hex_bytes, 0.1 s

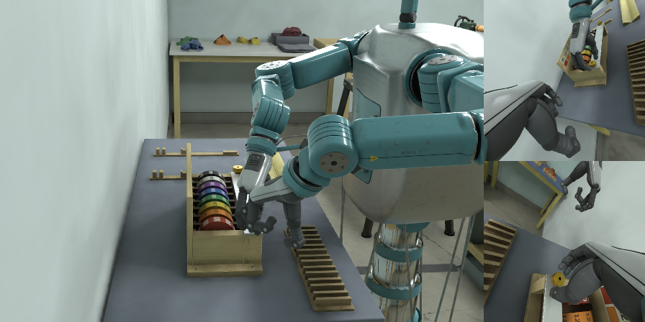R 35 489 1010, -2 100 2, -41 1 -91, 37, tips 15 20 125, 24 72 126, 6 72 126. L 61 427 799, 0 100 0, 78 0 -62, 30, tips 16 -15 107, 16 -78 108, 6 -44 74. Base. Camera 601, 1 34 94, 100 -3 0

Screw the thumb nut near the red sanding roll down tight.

800800800800800800900800800800800800800800800800800800800800800800B05800800800800800800800800800800800800
